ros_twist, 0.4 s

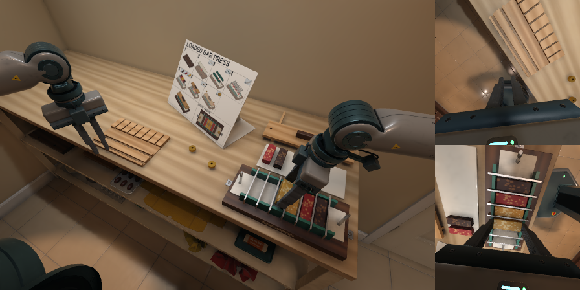R 467 -75 84, 3 20 -98, -98 18 0, 80. L 429 490 125, 0 0 -100, 80 -59 0, 20. Base. Camera 132 25 564, 67 20 -72, 29 -96 0

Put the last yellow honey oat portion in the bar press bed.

right_twist: {linear: {x: 0.003, y: 0.016, z: -0.029}, angular: {x: -0.43, y: 0.08, z: 0.00}}
right_gripper: {position: 0.077}
left_twist: {linear: {x: 0.000, y: 0.000, z: 0.000}, angular: {x: 0.00, y: 0.00, z: 0.00}}
left_gripper: {position: 0.020}
cmd_vel: {linear: {x: 0.000, y: 0.000}, angular: {z: 0.000}}
